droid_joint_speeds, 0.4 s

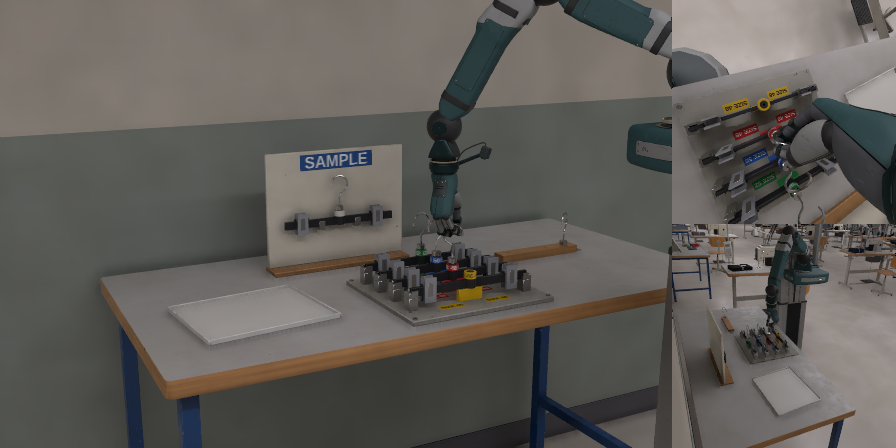R joints 50 53 98 29 -78, 341 -381 154, -53 -28 -80, 70 38 -60, 0, tips 15 43 123, 20 51 125, 4 50 124. Torso joints 817. Base. Camera 1334 1128 593, -41 -88 -23, -91 42 -1

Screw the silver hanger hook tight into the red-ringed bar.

[0.11, 0.05, -0.12, 0.08, 1.99, 1.00, 0.001, 0.005, -0.003, 0.001, -0.003, -0.003, 0.001, -0.005, -0.001, 0.000, 0.000, 0.000, 0.000]
